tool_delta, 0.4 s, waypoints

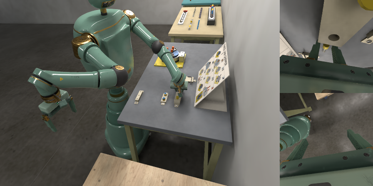R -384 531 514, 0 100 0, -44 0 -90, 110. L 205 788 970, 15 86 50, -96 0 29, 32. Base. Camera 805, -6 63 77, 100 10 0

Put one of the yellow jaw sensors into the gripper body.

R500500500 L499500500500500500468 B500500500
